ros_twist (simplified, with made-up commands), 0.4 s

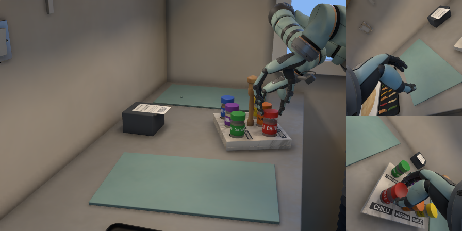R 465 -132 108, -1 0 -100, 92 -40 -1, 39, tips 12 14 104, 21 65 105, 6 65 105. L 583 120 239, 1 -1 -100, -97 26 -1, 47, tips 13 -10 104, 20 -69 105, 6 -69 106. Base. Camera 999 957 530, -19 -92 -35, -98 21 -1

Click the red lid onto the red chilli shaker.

right_twist: {linear: {x: 0.001, y: -0.004, z: -0.002}, angular: {x: 0.00, y: 0.00, z: 0.00}}
right_gripper: {position: 0.024}
right_thumb: {thumb_x: 0.003, thumb_y: 0.002, thumb_z: 0.000}
right_index: {index_x: 0.000, index_y: 0.000, index_z: 0.000}
right_middle: {middle_x: 0.000, middle_y: 0.000, middle_z: 0.000}
left_twist: {linear: {x: 0.000, y: 0.000, z: 0.000}, angular: {x: 0.00, y: 0.00, z: 0.00}}
left_gripper: {position: 0.047}
left_thumb: {thumb_x: 0.000, thumb_y: 0.000, thumb_z: 0.000}
left_index: {index_x: 0.000, index_y: 0.000, index_z: 0.000}
left_middle: {middle_x: 0.000, middle_y: 0.000, middle_z: 0.000}
cmd_vel: {linear: {x: 0.000, y: 0.000}, angular: {z: 0.000}}
